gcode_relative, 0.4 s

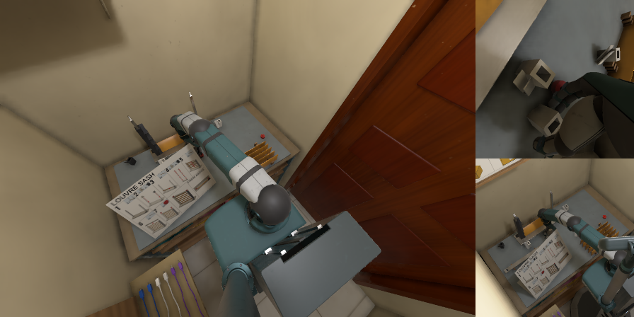R 615 139 834, -26 53 -81, -34 -83 -43, 51, tips 15 14 124, 24 80 125, 7 79 125. Base. Camera -1 140 1695, 45 -25 -86, -49 -87 0

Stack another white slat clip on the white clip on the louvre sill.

G91 G1 X-0.9 Y0.6 Z-1.4 A0.0 B0.0 C0.0 S36.2
M100 (thumb) 0.0 5.1 -0.4
M100 (index) -0.4 -4.8 -0.3
M100 (middle) -0.5 -4.5 -0.3
